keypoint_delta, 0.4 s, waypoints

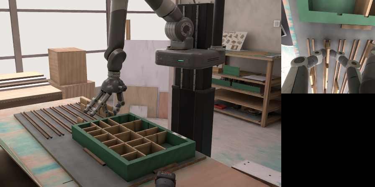R -144 441 1357, -9 99 -6, -81 -11 -58, 4, tips 0 -16 175, 30 121 160, 0 12 177, -30 123 159. Base. Camera 502, 0 25 97, 100 0 0

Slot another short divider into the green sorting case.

R500461500496500496504501502t500526486i500489508m500463477r500487510 B500500500
